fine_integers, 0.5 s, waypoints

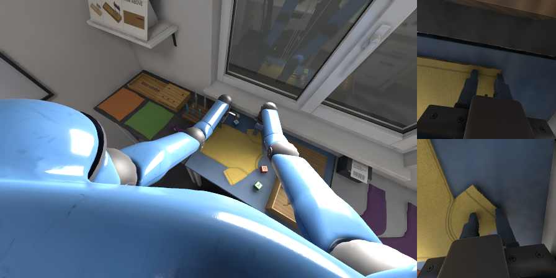R 661 -119 15, 0 0 -100, 98 -22 0, 32. L 640 118 14, 1 0 -100, 98 -22 1, 31. Base. Camera 90 21 808, 45 16 -88, 33 -94 0
66075,-11872,1451,24484,19641,21,3186,64021,11831,1450,24490,19634,151,3085,0,0,0

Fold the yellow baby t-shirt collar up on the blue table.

65565,-11753,1072,24536,19675,45,1818,63520,11951,999,24511,19649,71,1801,-3,-10,0
